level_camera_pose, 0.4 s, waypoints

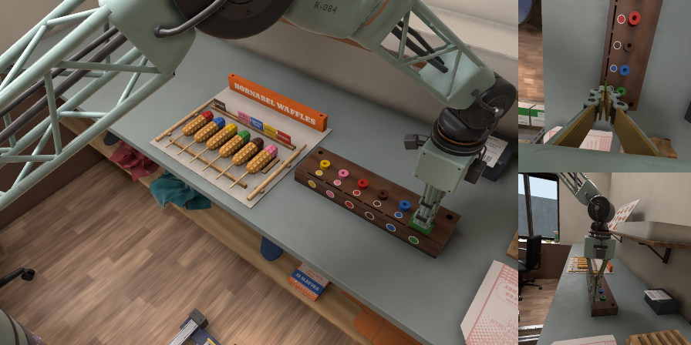R 322 743 521, 0 100 0, 65 0 76, 1. Camera 1622, -5 74 67, 100 7 0
R581686380500600500565500576001

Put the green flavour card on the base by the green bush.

R581687380495600504564500576000
